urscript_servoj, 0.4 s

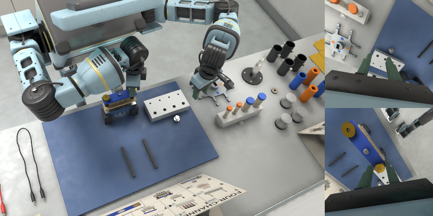R joints 136 9 -76 103 106 -102 -145, 395 26 175, 0 0 -100, -89 46 0, 35. L joints 144 46 -90 97 -74 102 -118, 524 246 181, 0 0 -100, 15 -99 0, 38. Torso joints 299. Base. Camera 943 -278 1066, -41 34 -85, 50 86 11
servoj([2.3777, 0.1540, -1.3318, 1.8037, 1.8460, -1.7802, -2.5260]) # right
rq_move(175) # right
servoj([2.5073, 0.7944, -1.5792, 1.6950, -1.2963, 1.7717, -2.0581]) # left
rq_move(166) # left
set_torso([0.299])
set_base([0.000, 0.000, 0.0000])

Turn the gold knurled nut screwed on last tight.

servoj([2.3771, 0.1536, -1.3317, 1.8030, 1.8456, -1.7806, -2.5278]) # right
rq_move(255) # right
